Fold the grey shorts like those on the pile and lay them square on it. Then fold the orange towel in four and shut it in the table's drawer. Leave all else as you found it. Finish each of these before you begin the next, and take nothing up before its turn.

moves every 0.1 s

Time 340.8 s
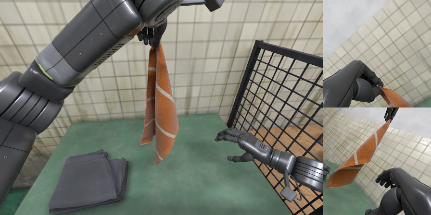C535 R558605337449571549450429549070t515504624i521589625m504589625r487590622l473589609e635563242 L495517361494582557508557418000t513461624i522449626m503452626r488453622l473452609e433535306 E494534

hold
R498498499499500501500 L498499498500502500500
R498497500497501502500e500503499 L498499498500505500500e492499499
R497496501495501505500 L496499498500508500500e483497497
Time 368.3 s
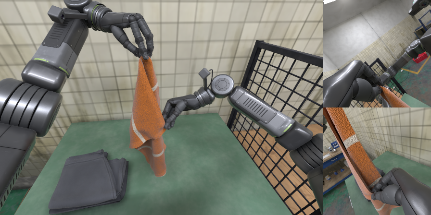C535 R502579342448560439430511570000t515542626i521554626m505551627r487547622l472549609e599574303 L487523346552582476425557534000t513459624i522448626m503452626r488453622l473452609e433538306 E494534

B499502493
B497506483
B495510471
B493514460
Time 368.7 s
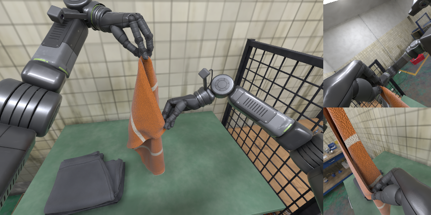C535 R502579341448560439430511570000t515543626i521554626m505551627r487547622l472549609e598574305 L487523346552582476425557534000t513459624i522448626m503452626r488453622l473452609e432538305 E494534

B492517449
B490520441
B489523433
B488526427
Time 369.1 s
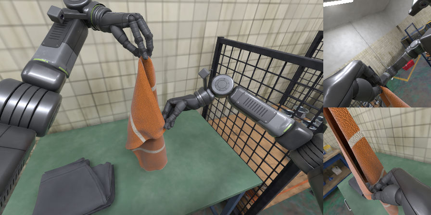C535 R502579342448560439430510570000t515543626i521554626m505551627r487547622l472549609e598574307 L487523346552582476425557534000t513459624i522448626m503452626r488453622l473452609e432538305 E494534

B488527423
B488528419
B488529417
B488529418
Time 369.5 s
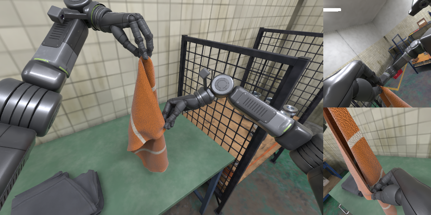C535 R502579342448560439430510570000t515543626i521553626m505550626r487547622l472549609e598574308 L487523346552582476425557534000t513459624i522448626m503452626r488453622l473452609e432538305 E494534

B488527420
B488525426
B489524430
B490521439
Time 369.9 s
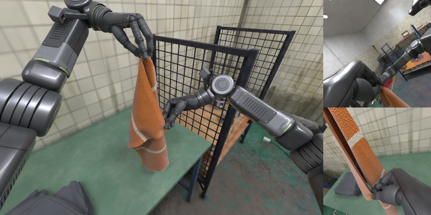C535 R502579342448560439430510570000t515543626i521553626m505550626r487547622l472549609e598574307 L487523346552582476425557534000t513459624i522448626m503452626r488453622l473452609e432538306 E494534

B492518447
B493515457
B495511468
B496507479
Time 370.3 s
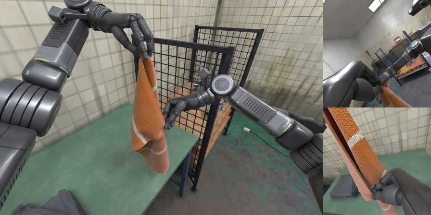C535 R503579342448560439430511570000t515543626i521553626m505550626r487547622l472549609e599574305 L487523346552582476426558534000t513459624i522448626m503452626r488453622l473452609e433538306 E494534

B498503490
hold
hold
hold
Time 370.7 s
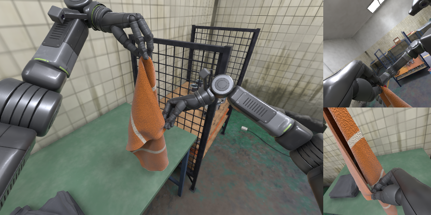C535 R502579342448560439430511570000t515543626i521553626m505550626r487547622l472549609e599574304 L487523346552582476425557534000t513459624i522448626m503452626r488453622l473452609e433538306 E494534

hold
hold
hold
hold
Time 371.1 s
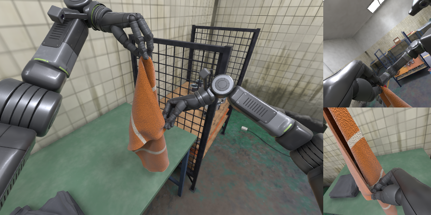C535 R502579342448560439430511570000t515543626i521553626m505550626r487547622l472549609e599574304 L487523346552582476425558534000t513459624i522448626m503452626r488453622l473452609e433538306 E494534

hold
hold
hold
hold
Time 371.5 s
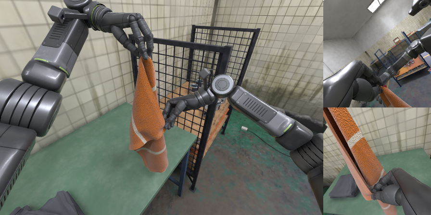C535 R502579342448560439430511570000t515543626i521553626m505550626r487547622l472549609e599574303 L487523346552582476425558534000t513459624i522448626m503452626r488453622l473452609e433538306 E494534

hold
hold
hold
hold
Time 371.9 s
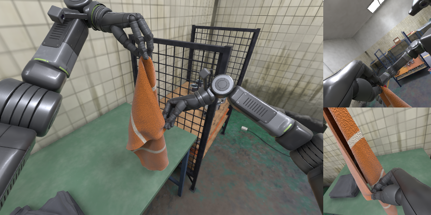C535 R502579342448560439430511570000t515543626i521553626m505550626r487547622l472549609e599574303 L487523346552582476425557534000t513459624i522448626m503452626r488453622l473452609e433538306 E494534

hold
hold
hold
hold
